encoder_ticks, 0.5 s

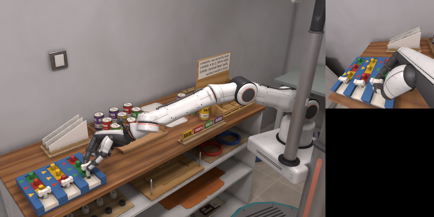R joints -84 63 44 -54 30 111, 196 971 91, -23 71 -67, 95 30 -2, 2, tips 21 48 177, 23 78 179, 9 64 90, -14 60 80, -31 59 72. Torso joints 479. Base. Camera -838 1124 820, 82 -38 -44, -42 -91 0
1088,2764,2545,1435,2386,3307,2,21,48,177,23,78,179,9,64,90,-14,60,80,-31,59,72,479,0,0,2048

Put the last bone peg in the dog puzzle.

1090,2759,2553,1432,2382,3312,1,23,59,174,25,67,175,9,64,90,-14,60,79,-31,59,72,479,0,0,2048
